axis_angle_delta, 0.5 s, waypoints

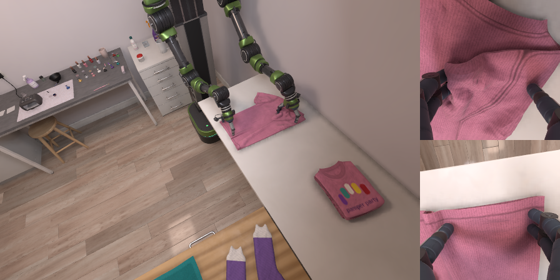R 659 -115 18, -1 0 -100, -100 4 1, 103, tips 0 -60 146, 12 60 147, -12 60 147. L 779 234 23, 0 0 -100, 96 28 0, 105, tips 0 61 145, 12 -60 147, -12 -60 147. Base. Camera 1329 -405 1009, -54 12 -83, 42 89 -15

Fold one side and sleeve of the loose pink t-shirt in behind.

right position: 0.0 0.0 0.0; rotation: 0.00 -1.00 -0.01 0.1; gripper: 6.4; thumb: 0.0 2.4 0.0; index: 0.0 -1.8 0.1; middle: 0.0 -1.8 0.1
left position: -0.8 -0.2 0.0; gripper: 10.5; thumb: 0.0 0.0 0.0; index: 0.0 -0.1 0.0; middle: 0.0 -0.1 0.0
base: 0.0 0.0 0.0
